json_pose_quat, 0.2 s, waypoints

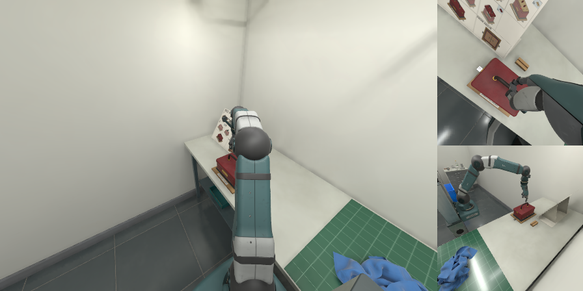R 542 -288 224, 5 60 -80, -6 -80 -60, 0, tips 33 78 94, 32 115 119, 5 40 64. Base. Head -33 35. Camera 14 125 733, 69 -45 -57, -54 -84 0
{"arm": {"position": [0.542, -0.288, 0.224], "rotation": [0.316, -0.948, 0.035, -0.013], "gripper": 0.000, "thumb": [0.033, 0.078, 0.094], "index": [0.032, 0.115, 0.119], "middle": [0.005, 0.040, 0.064]}, "base": [0.000, 0.000, 0.000], "head": [-0.575, 0.605]}

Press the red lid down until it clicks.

{"arm": {"position": [0.527, -0.279, 0.258], "index": [0.029, 0.111, 0.121]}}
